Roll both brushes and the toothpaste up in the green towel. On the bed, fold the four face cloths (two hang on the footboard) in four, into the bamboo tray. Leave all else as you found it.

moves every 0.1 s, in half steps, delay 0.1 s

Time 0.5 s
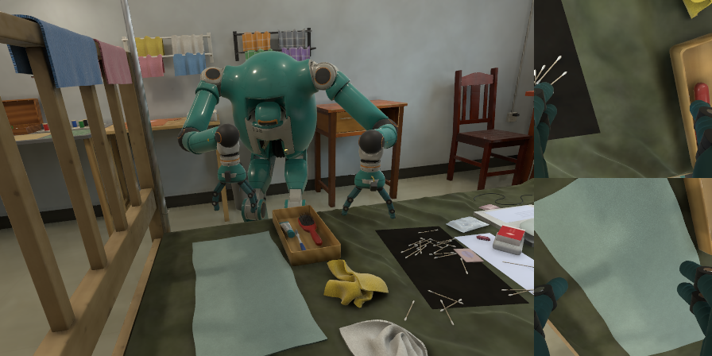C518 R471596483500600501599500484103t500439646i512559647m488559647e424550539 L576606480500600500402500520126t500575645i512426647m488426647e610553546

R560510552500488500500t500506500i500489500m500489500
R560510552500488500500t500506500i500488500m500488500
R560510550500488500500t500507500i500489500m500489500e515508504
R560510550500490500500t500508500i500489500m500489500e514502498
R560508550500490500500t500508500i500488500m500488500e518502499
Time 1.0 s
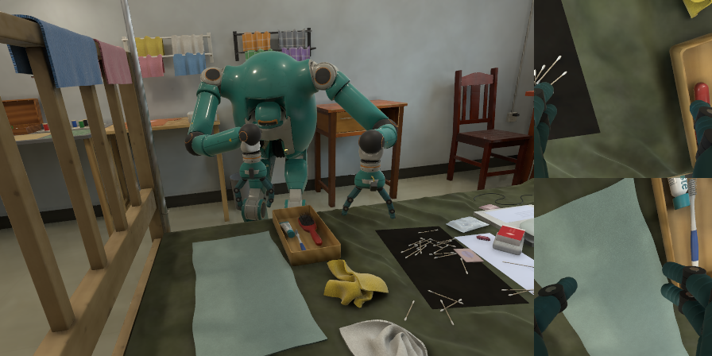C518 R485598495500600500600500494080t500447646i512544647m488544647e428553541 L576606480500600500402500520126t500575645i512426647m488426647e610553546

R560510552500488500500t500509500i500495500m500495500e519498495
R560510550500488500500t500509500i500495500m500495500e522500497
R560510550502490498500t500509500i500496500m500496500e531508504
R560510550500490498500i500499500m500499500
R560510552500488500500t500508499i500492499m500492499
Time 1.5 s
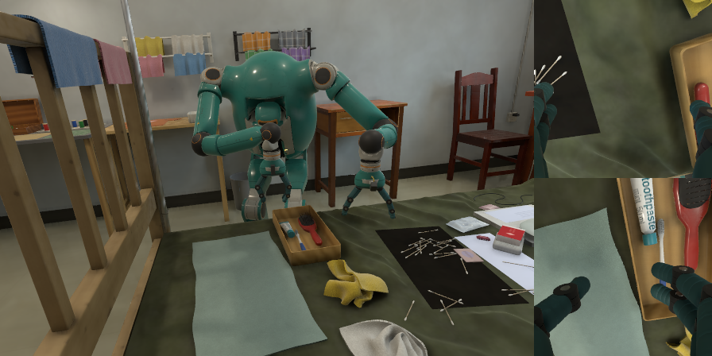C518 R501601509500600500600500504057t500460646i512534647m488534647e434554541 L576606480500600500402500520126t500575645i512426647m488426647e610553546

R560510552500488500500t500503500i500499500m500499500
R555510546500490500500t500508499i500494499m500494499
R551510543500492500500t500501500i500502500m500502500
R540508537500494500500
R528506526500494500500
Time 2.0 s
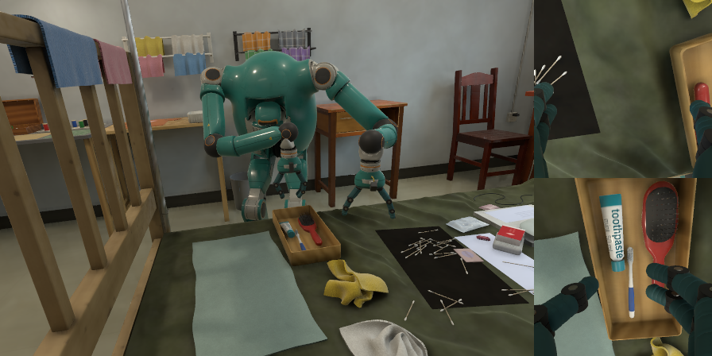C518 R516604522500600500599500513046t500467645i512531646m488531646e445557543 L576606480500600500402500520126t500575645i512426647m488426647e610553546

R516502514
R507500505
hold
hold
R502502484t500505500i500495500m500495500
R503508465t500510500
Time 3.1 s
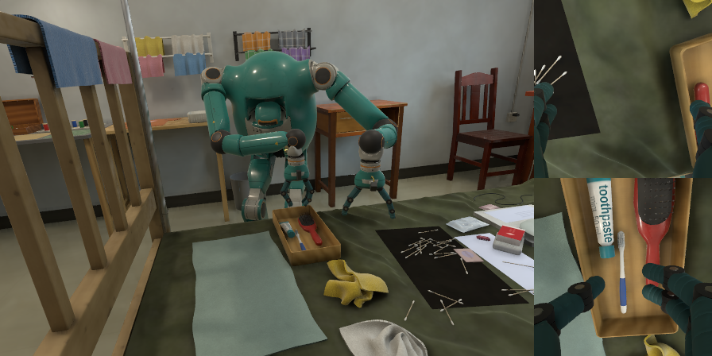C518 R521609511499600501599500514034t500474645i512526646m488526646e453553540 L576606480500600500402500520126t500575645i512426647m488426647e610553546

R504540457498502498500t500501500i500498500m500498500
R503548465t500506498i500495499m500495499
R504554471t500497501i500500501m500500501
R503556477500500500500
R502556484
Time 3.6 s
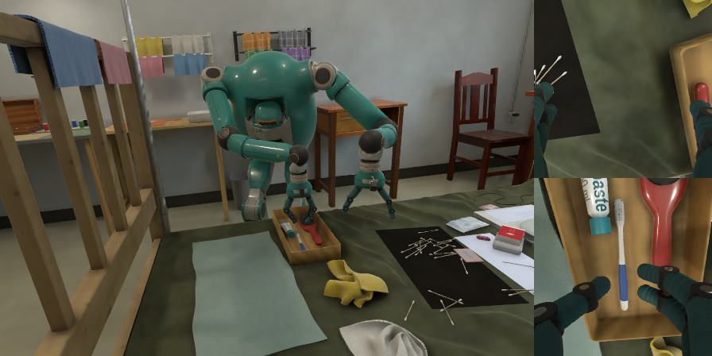C518 R522623499500600500599500512026t500478645i512522646m488522646e463549540 L575606480500600500402500520126t500575645i512426647m488426647e610553546

R501546490
R501532496
R502516498
hold
hold
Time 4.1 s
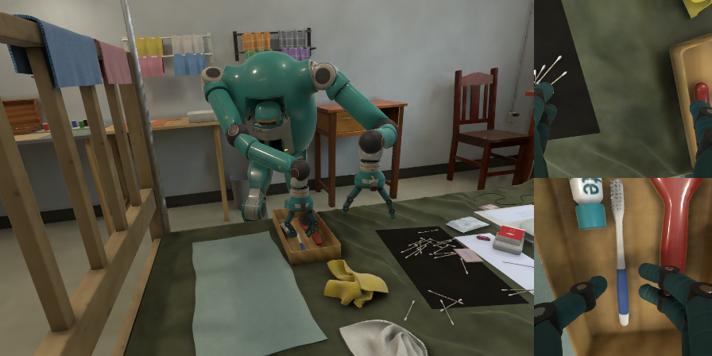C518 R522632497500600500599500512030t500476645i512523647m488523647e468548542 L576606480500600500402500520126t500575645i512426647m488426647e610553546

hold
R498508500i500499500m500499500
R500514500t500504499i500496499m500496499
R502522500t500502500i500498500m500498500
R502528498t500505499i500496499m500496499
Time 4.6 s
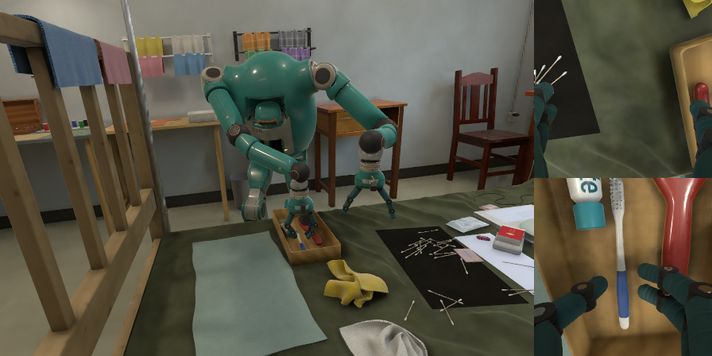C518 R522634497500600500599500512025t500478645i512521647m488521647e471548543 L575606480500600500402500520126t500575645i512426647m488426647e610553546

R502528498t500500501i500501500m500501500
R502526500i500501500m500501500
R501522506500498500500
R499514504t500499500e535478507
R498506498e527480504
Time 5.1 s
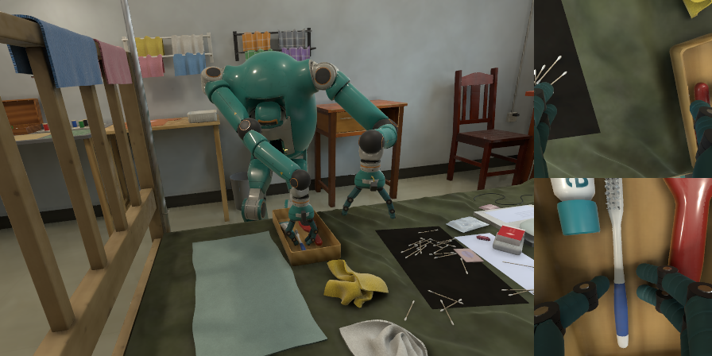C518 R522640497500600500599500513025t500478646i512521646m488521646e481542545 L575606480500600500402500520126t500575645i512426647m488426647e610553546

R498506498500502500500
hold
hold
Rt500504500i500496500m500496500
hold
Rt500505500
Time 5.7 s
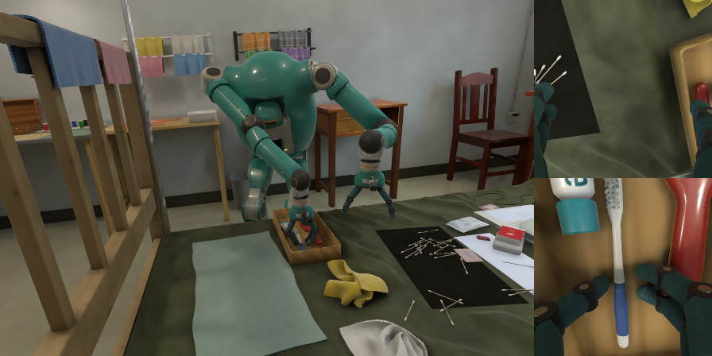C518 R522640496500600500599500512022t500480645i512519646m488519646e483541545 L575606480500600500402500520126t500575645i512426647m488426647e610553546

Rt500505500i500496500m500496500
Ri500496500m500496500
Rt500505500i500496500m500496500
Rt500505500i500496500m500496500
Rt500505500i500496500m500496500
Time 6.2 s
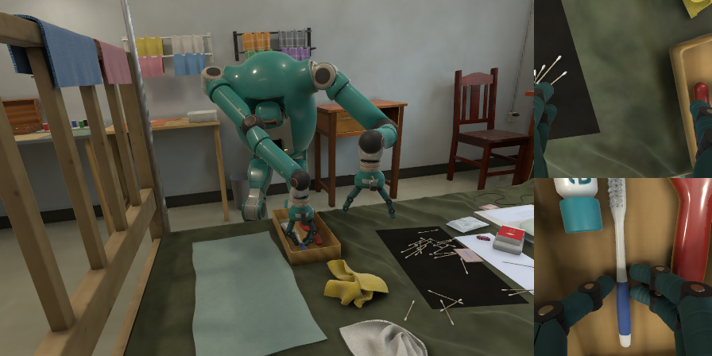C518 R522640496499600500599501512013t500483646i512514646m488514646e483541545 L575606480500600500402500520126t500575645i512426647m488426647e610553546

Rt500505500i500496500m500496500
Rt500505500i500496500m500496500
Rt500506499i500496500m500496500
R503506504t500501499i500496500m500501500
Rt500502499i500499500m500499500
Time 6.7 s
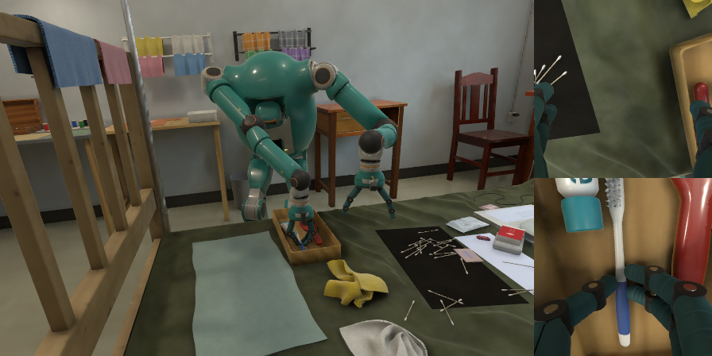C518 R522640496499600500599501512007t500486646i512509647m488510647e483541545 L575606480500600500402500520126t500575645i512426647m488426647e610553546

Rt500507497i500497498m500496498
hold
hold
R504494499e466516487
R504478499e433526473
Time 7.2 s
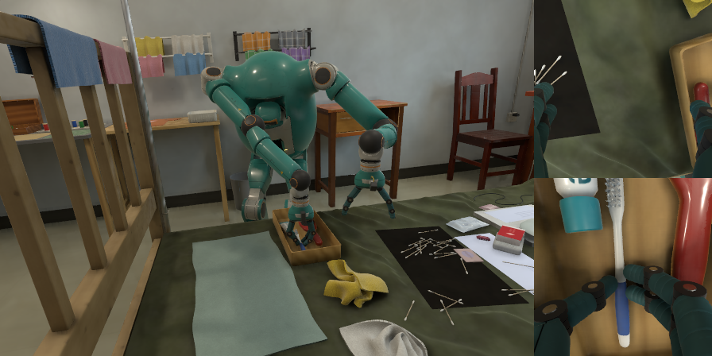C518 R522640496500600500599500512005t500487645i512508646m488510646e483541545 L576606480500600500402500520126t500575645i512426647m488426647e610553546

R498458500500502500500e417520470
R496442503500504498500t500502500i500498500m500498500
R491432505500506500500t500498502i500501501m500501501
R487430506500508500500t500500502i500499501m500498501
R487442506500510500500t500501501i500498501
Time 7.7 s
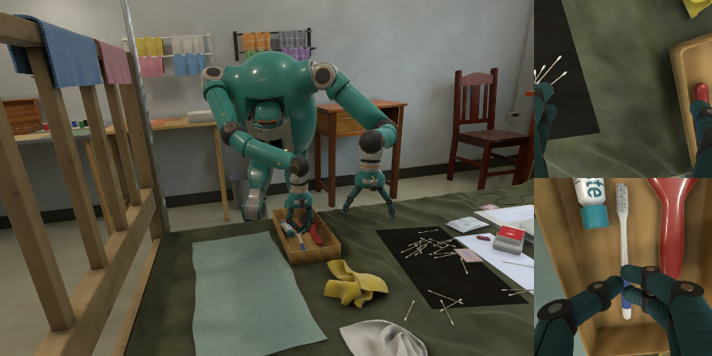C518 R521624497500600499600500508000t500491645i512506646m488507646e460545536 L576606480500600500402500520126t500575645i512426647m488426647e610553546

R484458504502514500500t500503501m500497501
R482474503502518500500t500503499m500498499
R488490502500512500500t500507497i500495498m500495498
Rt500511495i500492496m500492496
Rt500508497i500494498m500494498
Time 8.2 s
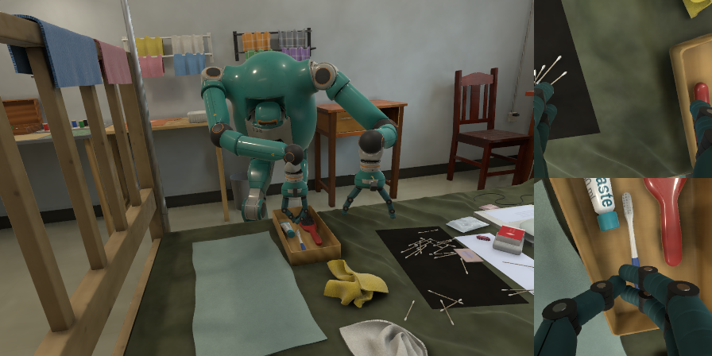C518 R517618498500600500600500497000t500496644i512503646m488503646e454546535 L575606480500600500402500520126t500575645i512426647m488426647e610553546

R500500500t500501500i500499500m500499500
B491501506
B477501516
B464501525
B459502527
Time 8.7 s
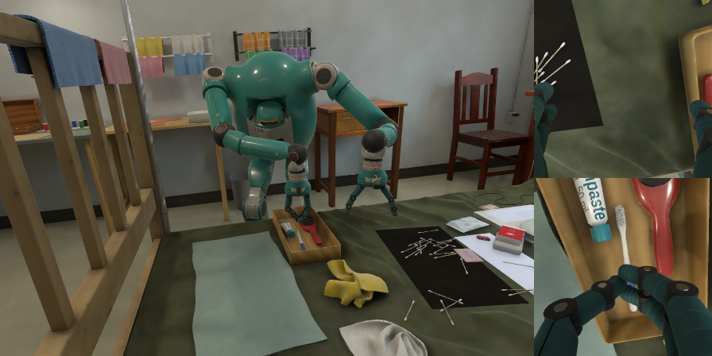C518 R524618507500600500600500502000t500495645i512504646m488504646e459546541 L583606492500600501401500516126t500575645i512426647m488426647e614553559

B464502523
B480501513
hold
hold
hold
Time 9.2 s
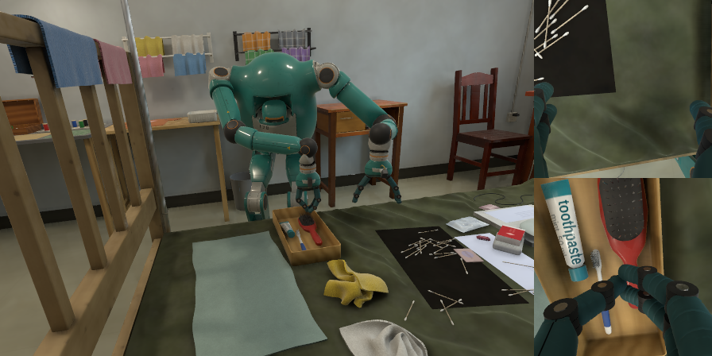C518 R531618518500600500600500506000t500495645i512504646m488504646e465546549 L590606505500600500401500512126t500575645i512426647m488426647e619553574

hold
hold
hold
hold
hold
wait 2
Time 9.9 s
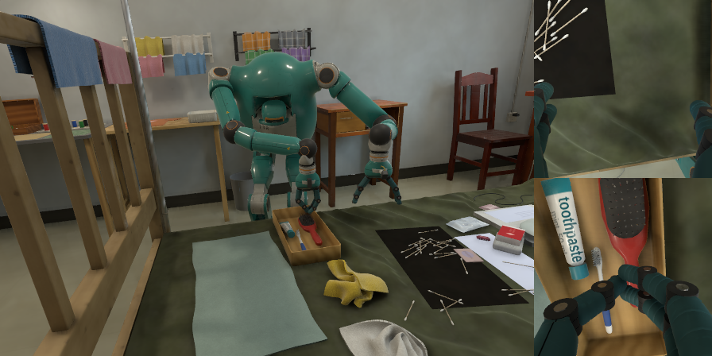C518 R531618518500600500600500506000t500495645i512504646m488504646e465546549 L590606505500600500401500512126t500575645i512426647m488426647e619553573

R500498500 L500498500
Re495508495 Le504508497
Re493514491 Le506514497
Re493518491 Le505516495
R499496496e493518491 Le505516493
Re492524489 L500498498e507520493
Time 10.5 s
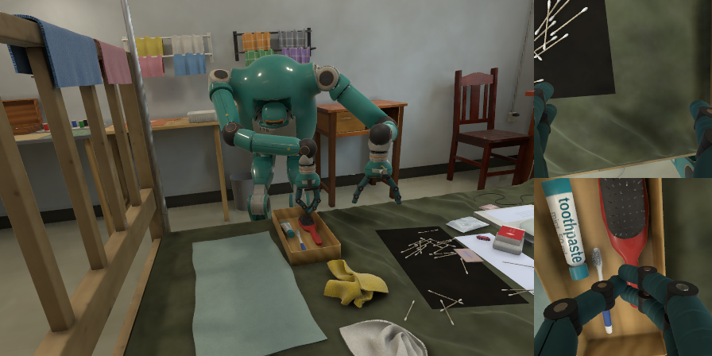C518 R531618518500600500600500506000t500495645i512504646m488504646e463549547 L590606505500600500401500512126t500575645i512426647m488426647e620556573

Re492526487 Le507522493
Re492528485 L500498500e507524493
R500498500e492528485 Le509526491
Re492532485 Le508528489
Re494532485 Le506528489
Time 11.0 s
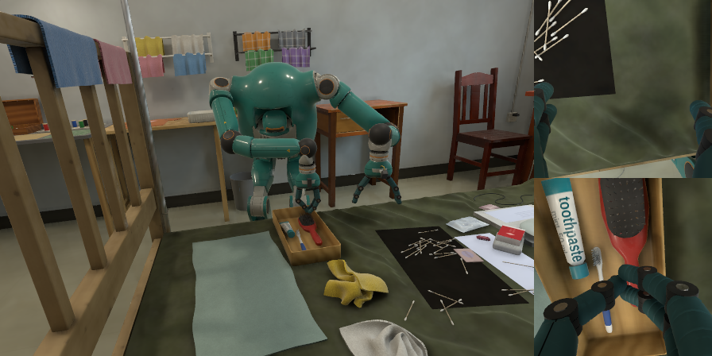C518 R531618518500600500600500506000t500495645i512504646m488504646e461557543 L590606505500600500401500512126t500575645i512426647m488426647e622563570

Re496530484 Le506528489
Re496530484 Le506528487
Re496532484 Le506530487
Re498532484 Le506528485
Re500532484 Le506528485
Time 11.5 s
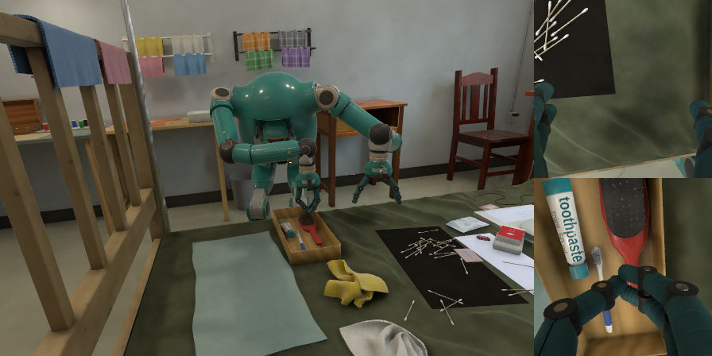C518 R531618517500600500600500506000t500495645i512504646m488504646e460566539 L590606505500600500401500512126t500575645i512426647m488426647e624571567

Re499532482 Le506530483
R500500500e500528484 Le508522485
R500502500e500524488 Le510510488
Re501518490 L500502500e513504490
Re501516492 Le511502492
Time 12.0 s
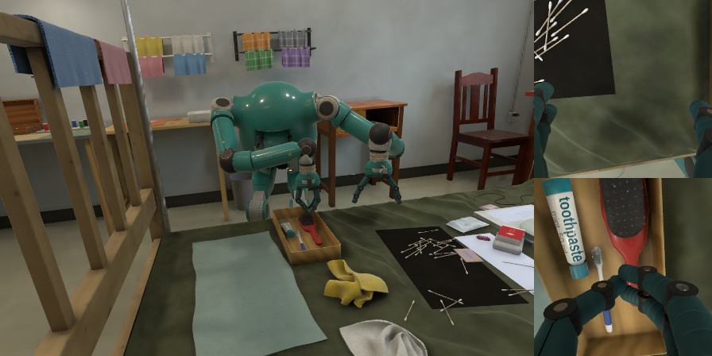C518 R531618517500600500600500506000t500495645i512504646m488504646e460573535 L590605505500600500401500512126t500575645i512426647m488426647e626576564

R500502500
Re500508498 Le504502497
hold
hold
hold
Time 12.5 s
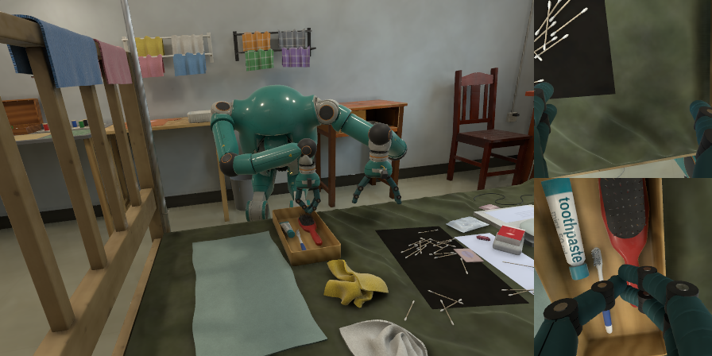C518 R531618518500600500600500506000t500495645i512504646m488504646e460575534 L590606505500600500401500512126t500575645i512426647m488426647e627576563

hold
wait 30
Rt500501500i500499500m500499500
Rt500488504i500512504m500512504
Rt500468508i500531506m500531506
Rt500446504i500553504m500553504
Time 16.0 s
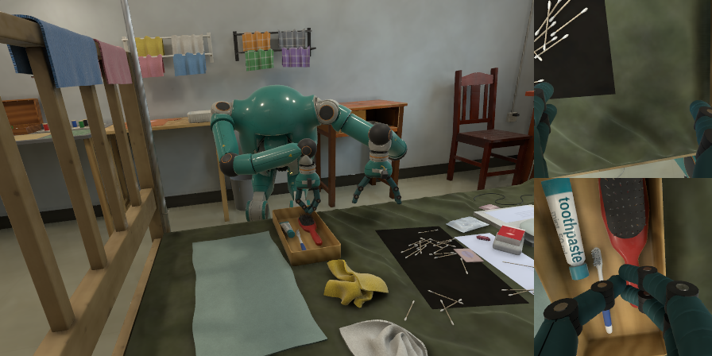C518 R531618518500600500600500506000t500493646i512506647m488506647e460575534 L590606505500600500401500512126t500575645i512426647m488426647e627576563

Rt500444497i500552498m500555498
Rt500466496i500540495m500534497
Rt500480494i500524494m500523494
Rt500490496m500512496
Rt500492497
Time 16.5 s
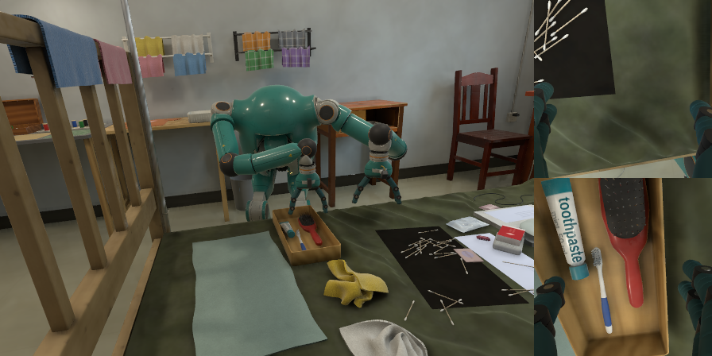C518 R531618518500600500600500506123t500429647i512571648m488569649e460575534 L590606505500600500401500512126t500575645i512426647m488426647e627576563

R499500496t500503499i500496499m500497499
R494504489t500512500i500489500m500489500e493492493
R490510475500498500500i500489500m500489500e486484488
R484516460t500511499i500489499m500490499e484480486
R479518451500496500500t500507499i500490499m500490499e484484488
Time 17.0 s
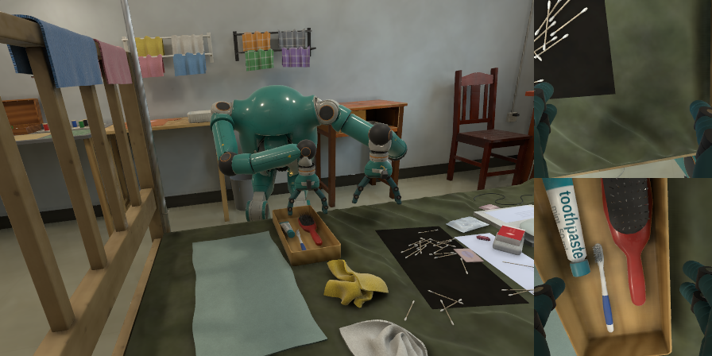C518 R530619515500600500600500507110t500435646i512563647m488563647e459573533 L590606505500600500401500512126t500575645i512426647m488426647e627576563

R478520447t500506500i500489500m500489500e487490494
R478522447500496500500t500505500i500488500m500488500
R479518451500496498500t500506500i500487496m500488497
R482516458500496498500t500508500i500488493m500488493
R487512469t500509500i500487485m500487487
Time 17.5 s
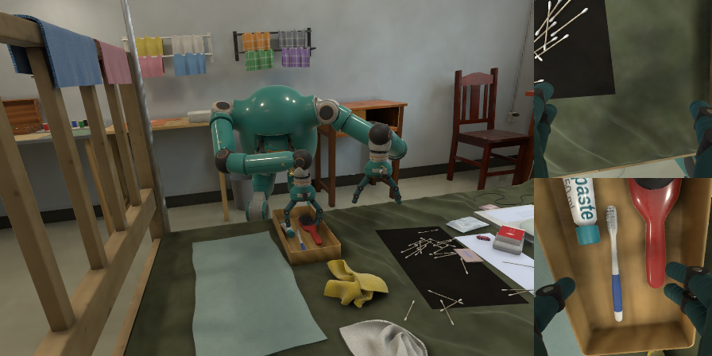C518 R524625500500600500599500511080t500446646i512543645m488544645e456570531 L590606505500600500401500512126t500575645i512426647m488426647e627576563

R493508481498498500500t500509498i500488488m500488487
Rt500509495i500489492m500489491
Rt500509491i500490497m500490496
R500500500t500511487i500494499m500491499
Rt500511488i500494499m500494499
